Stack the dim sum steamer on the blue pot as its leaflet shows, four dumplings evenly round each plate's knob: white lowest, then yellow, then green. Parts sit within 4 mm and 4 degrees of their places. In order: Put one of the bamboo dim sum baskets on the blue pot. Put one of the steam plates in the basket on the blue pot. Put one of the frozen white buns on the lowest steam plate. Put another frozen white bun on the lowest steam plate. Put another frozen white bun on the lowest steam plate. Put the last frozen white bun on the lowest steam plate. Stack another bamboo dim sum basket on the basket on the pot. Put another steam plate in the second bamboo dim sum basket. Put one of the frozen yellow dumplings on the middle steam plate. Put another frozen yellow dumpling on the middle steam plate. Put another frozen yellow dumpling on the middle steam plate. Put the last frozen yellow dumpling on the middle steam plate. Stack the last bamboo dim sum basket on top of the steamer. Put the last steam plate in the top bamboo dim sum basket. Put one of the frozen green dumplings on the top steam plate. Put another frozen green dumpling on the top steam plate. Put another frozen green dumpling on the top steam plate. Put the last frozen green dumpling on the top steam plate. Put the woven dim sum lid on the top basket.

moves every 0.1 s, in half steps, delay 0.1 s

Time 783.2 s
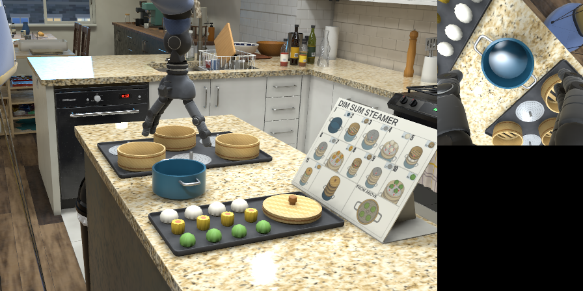C517 R473605611500600500413500550152t500400672i515599674m485599674e444469519

hold
hold
R498496504
R496494505
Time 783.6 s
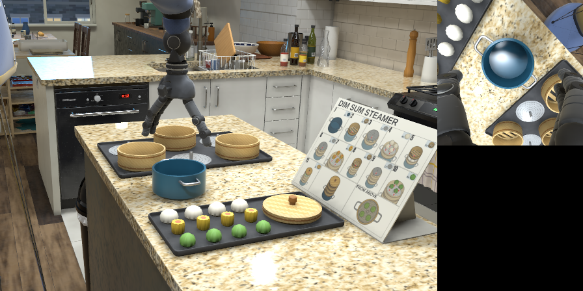C517 R473605611500600500414500550152t500400672i515599674m485599674e444469519

hold
hold
hold
R489488516
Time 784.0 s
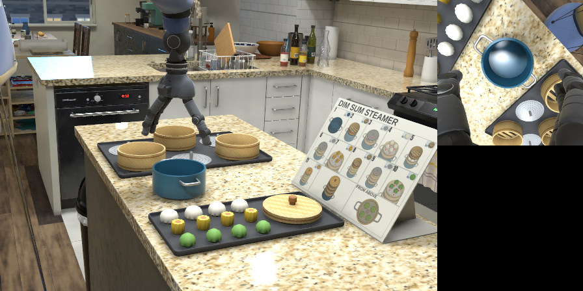C517 R472604611500600500414500550152t500400672i515599674m485599674e444468519

R479480531
R465482555
R453492574e528498548
R447504587e537502567
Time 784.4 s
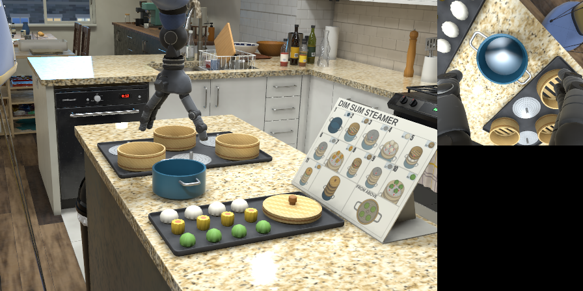C517 R469602617500600500414500550152t500400672i515599674m485599674e446467523

R443512589e538508568
R443516589e538514573
R444518586e537516578
R444522586
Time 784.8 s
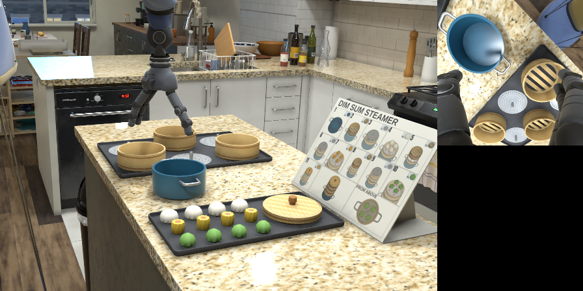C517 R459604633500600499414501550152t500400672i515599674m485599674e454468540

R446526585
R445532583
R449534579e527534577
R458540564e521536567
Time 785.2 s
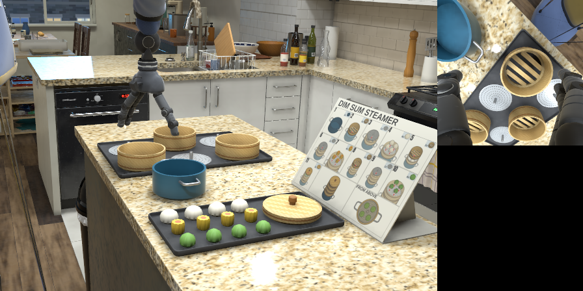C517 R446610653500600499414501550152t500400672i515599674m485599674e462473560

R471544545502500499500e515538545
R483540522
R492530507
R498514501
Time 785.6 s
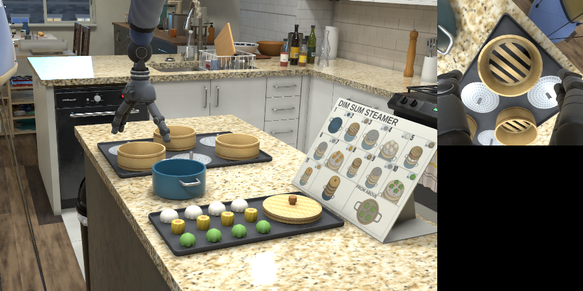C517 R439620662500600499414500551152t500400672i515599674m485599674e465480572

R498502501
hold
hold
R498514504
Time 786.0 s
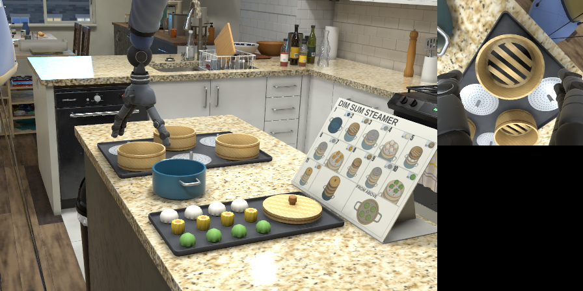C517 R439622662500600500414500550152t500400672i515599674m485599674e465482572

R499530503
R500538500
R498538501
R496530500
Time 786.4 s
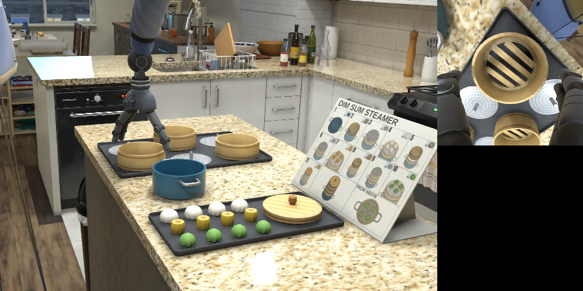C517 R440627663500600500414500550152t500400672i515599674m485599674e466487573

R496520500e501512502
R498508501e500504500
hold
hold
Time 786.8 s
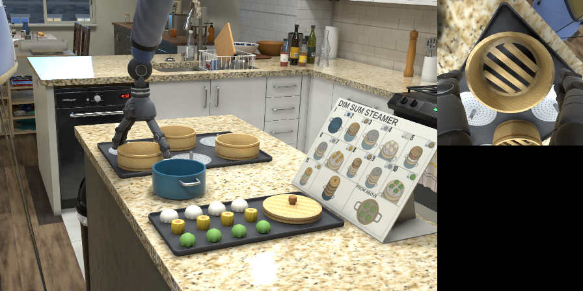C517 R439632662500600500414500550152t500400672i515599674m485599674e466490574

Rt500506504i500494503m500494503
Rt500514504i500486504m500486504
Rt500514504
R497498502t500508502i500491502m500491502
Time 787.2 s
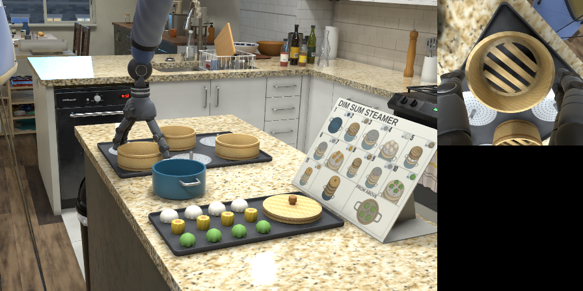C517 R440632662500600500414500550152t500406675i515592676m485592676e466490574

Rt500493498i500498501m500498501
Ri500495502m500496502
Rt500501501i500492503m500493503
Rt500512506i500488503m500488503
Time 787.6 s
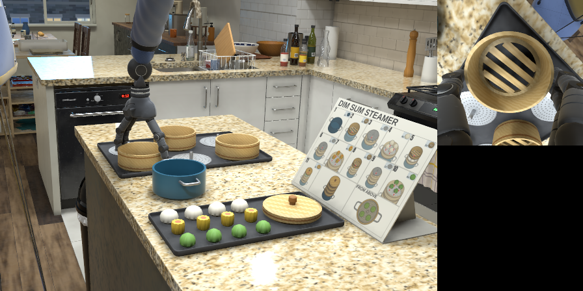C517 R439632662500600500414500550152t500406675i515584678m485584679e466490574

Ri500486501m500487501
Ri500487501
Rt500512504
Ri500490502m500490502
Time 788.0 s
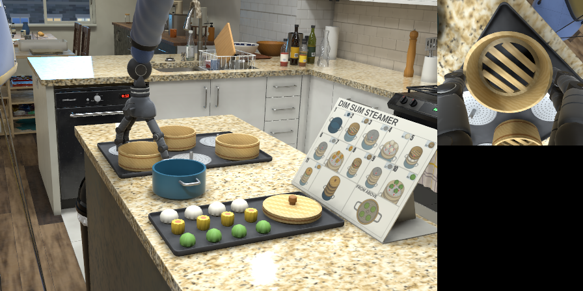C517 R439632662501600500414501550152t500406676i515580678m485580678e466490574

hold
hold
R498480501
R499456498
R508432486
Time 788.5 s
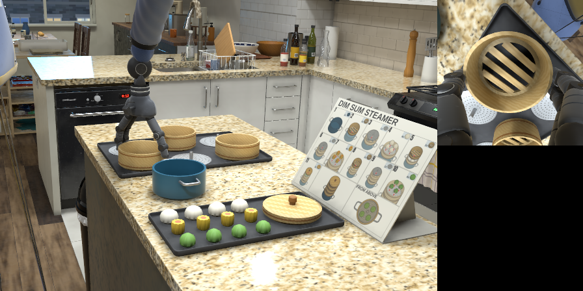C517 R440630662500600500414500550151t500407676i515581678m485580678e466489574

R518420471e485440451
R530422452t500511504e478438432
R538432438e474448411
R545444427e468462403
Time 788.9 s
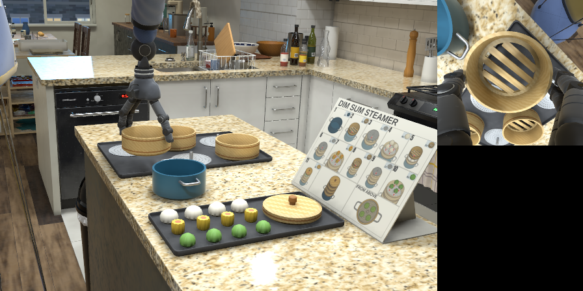C517 R445614654501600500414500550151t500407675i515581678m485580678e463477564

R550452422e465464405
R551462421
R553466420
R552476419
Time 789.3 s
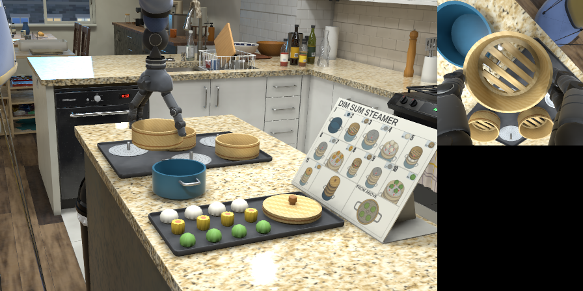C517 R456605638500600501414500550151t500407675i515581678m485580678e456469544

R551482417t500510504e461490421
R551494417e464498431
R551504421e467508436
R540524437e479520457
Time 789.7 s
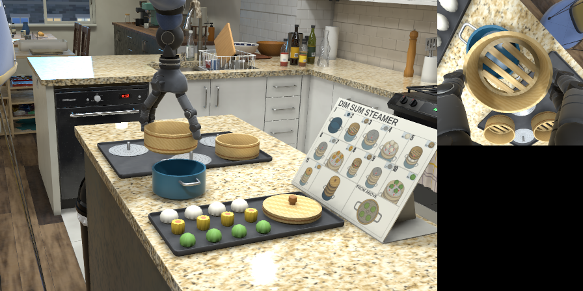C517 R468603620500600500414500550152t500406675i515581678m485580678e448467527

R528536456e489528474
R513538479e498544485
R501530495e500554484
R497514502e500538488
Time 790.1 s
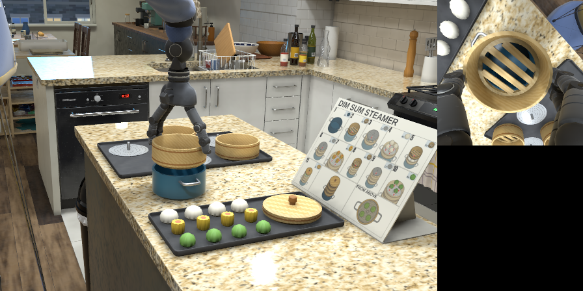C517 R474611612500600500414500550152t500406675i515580678m485580678e446473520

R497502502
hold
hold
hold
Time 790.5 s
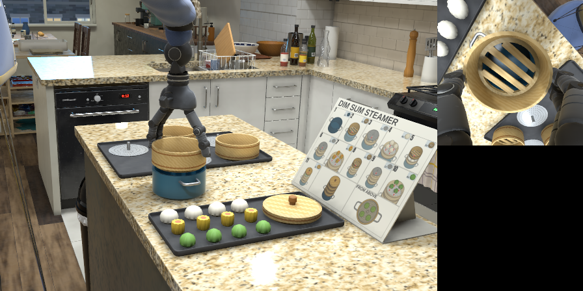C517 R474612612500600500414500550152t500406675i515580678m485580678e446477519

hold
R498500504
R498504504
R497506502
R497508502
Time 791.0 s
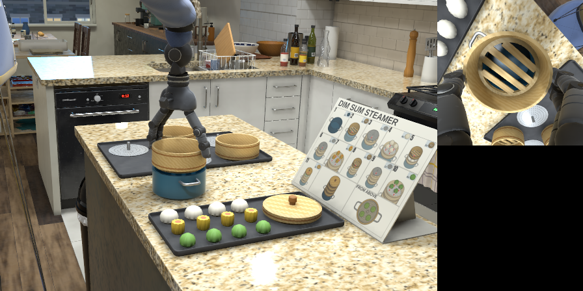C517 R474613612500600500414500550152t500406675i515580678m485580678e446478519

R497508502
R497508502
R498508501
R498506501
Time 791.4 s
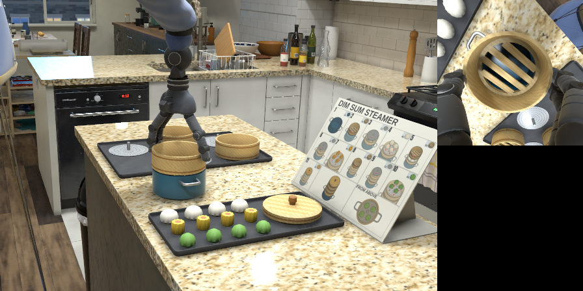C517 R473616612500600500414500550152t500406675i515580678m485580678e446479519

R497504502
R497496502
hold
hold
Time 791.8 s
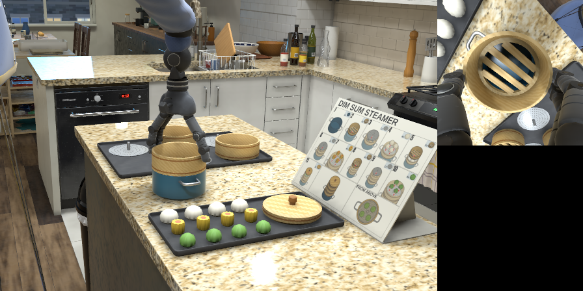C517 R474616612501600500414501550152t500406675i515580678m485580678e447480520

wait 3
R498498504t500507503i500492502m500493502
Rt500502501i500498501m500498501
Rt500499500i500501500m500501500
Rt500498499i500502500m500502500
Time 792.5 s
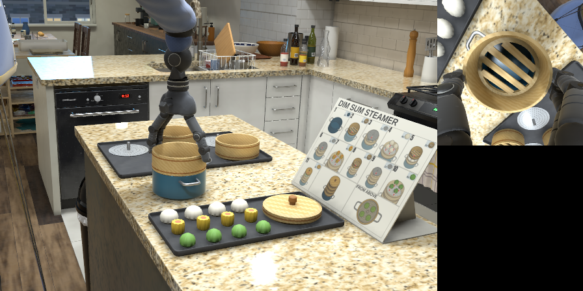C517 R474616612501600500414501550152t500405675i515581678m485580678e447480520

Rt500497499i500503500m500503500
Rt500496498i500505500m500505500
Rt500494496i500512497m500512497
Rt500499498m500511497
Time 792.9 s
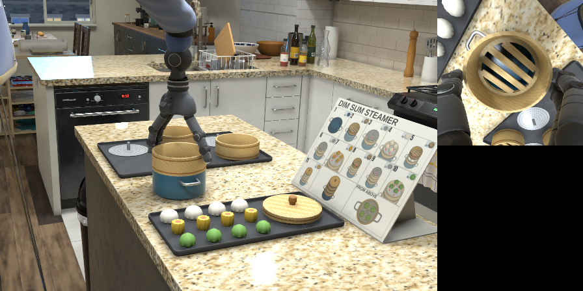C517 R474616612501600500414500550152t500402674i515584678m485584678e447480520

Rt500503501i500507498
hold
hold
Rt500501501
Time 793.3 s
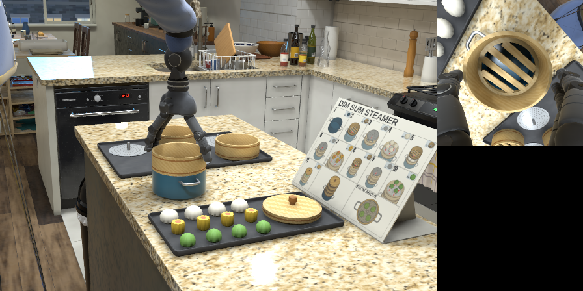C517 R474616612500600500414500550152t500402673i515596675m485595675e447480520

hold
hold
R497474502
R498452508
R501440537
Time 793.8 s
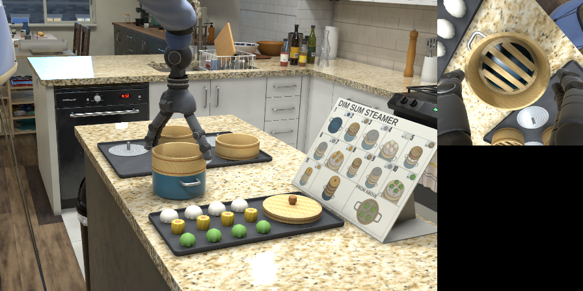C517 R474613612500600500414500550152t500403674i515596675m485595675e446479519

R504446570t500505502i500496502m500496502e526472552
R510466596t500513503i500488503m500488503e541482578
R513488609e546496591
R510504612i500490501m500489501e547508600
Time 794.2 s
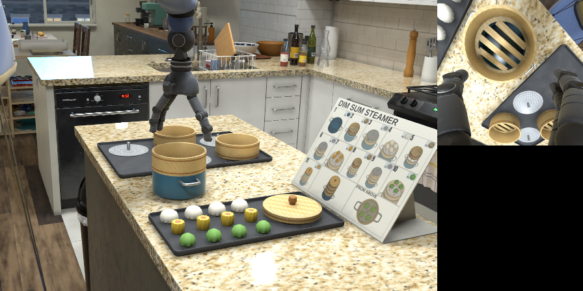C517 R475605627500600500414500550152t500412676i515588678m485587678e451473529

R509510611t500503500i500488500m500488500e542514600
R506516610t500508500i500488500m500489500e539520602
R508522609t500508500i500489500m500489500e535528600
R510528608t500508500i500489500m500489500e531530600
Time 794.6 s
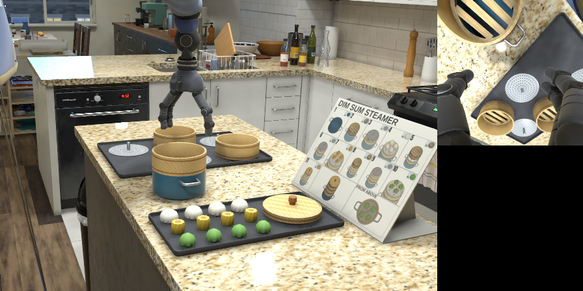C517 R477608651500600499414500550129t500421677i515573678m485573678e460475551

R509534606500500500500t500507500i500488500m500489500e526532600
R508542604t500508500i500488500m500489500e523542598
R508548597502500499500t500508500i500488500m500489500e517544592
R505556576t500509500i500488500m500489500
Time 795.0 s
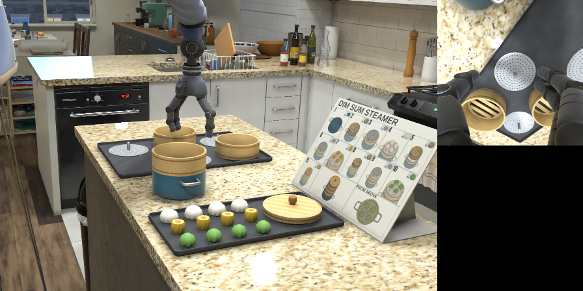C517 R479616673499600499414500551106t500431677i515559678m485559678e466482574

R503560552t500509500i500488500m500489500
R501548525t500509500i500488500m500488500
R499536505t500510500i500488500m500488500
R496518500t500510500i500488500m500488500
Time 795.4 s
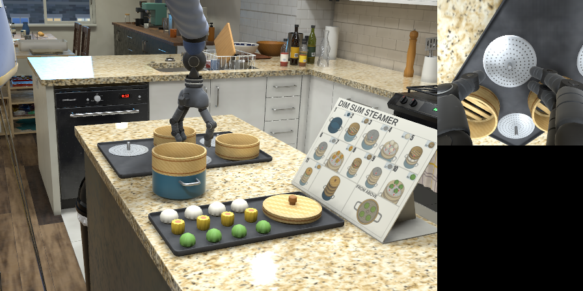C517 R480628682499600499414500551080t500442677i515544678m485545678e467491587

Rt500509500i500488500m500488500
Rt500511500i500488500m500487500
Rt500512500i500495500m500494500
Rt500512500i500495500m500494500
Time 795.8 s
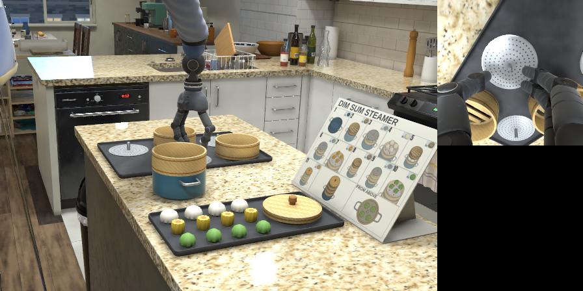C517 R480630682500600500414500550053t500455677i515530678m485530678e467492587

R498498501t500513500
Rt500506500i500499500m500498500
Rt500506498i500494499m500494499
Rt500504500i500499500m500499500
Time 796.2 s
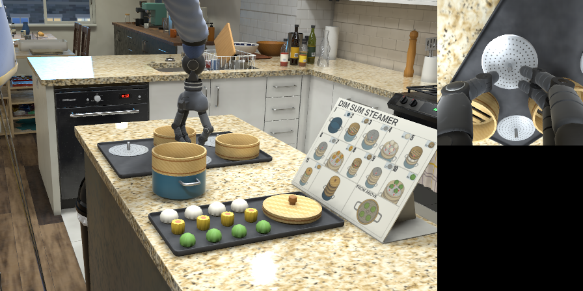C517 R480630682500600500414500550037t500467677i515527678m485527678e467493587

R498498501t500506499i500496499m500496499
R500502500t500501500i500501500m500501500
R502506499t500502500
R502510499
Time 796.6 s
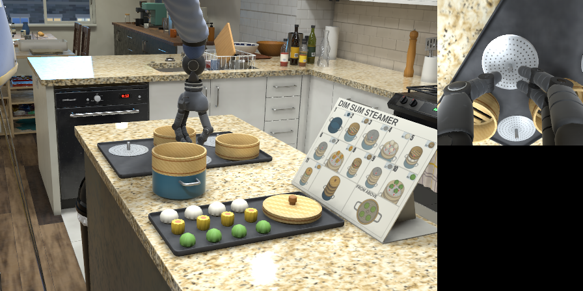C517 R480630682500600500414500550029t500472676i515524678m485524678e467493587

R500510500t500501500
R498508501m500501500
R498508504
R497508502
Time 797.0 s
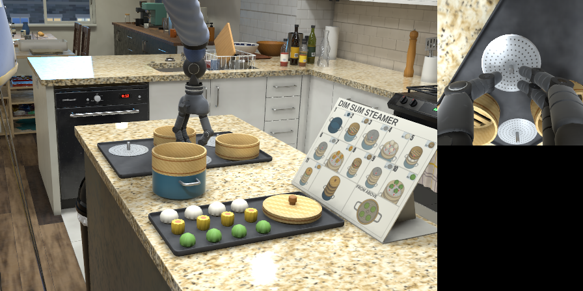C517 R481633682500600500414500550029t500473676i515525678m485525678e467494587

R497510502
R498510501
R498510501
R497508502
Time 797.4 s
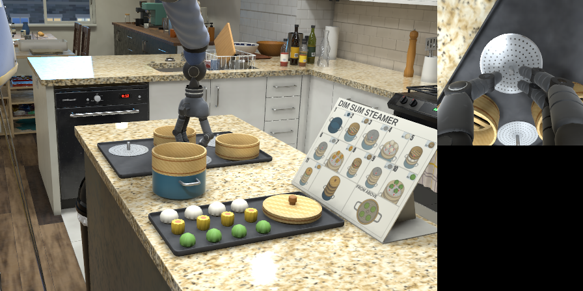C517 R481635682500600500414500550030t500473676i515525678m485525678e467496587

R497508502
R497508502
R498508501
R498510501
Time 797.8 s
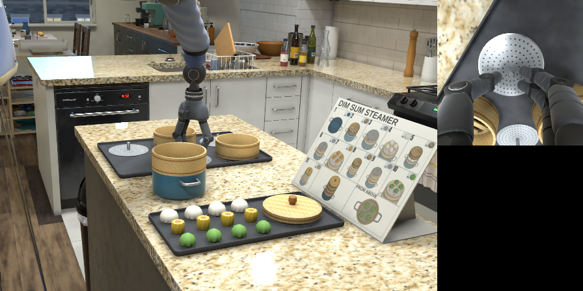C517 R481638682500600500414500550030t500473676i515525678m485525678e467498588

R498510501
R498508501e501502509
R498508501e501502509
R497508502e500510504
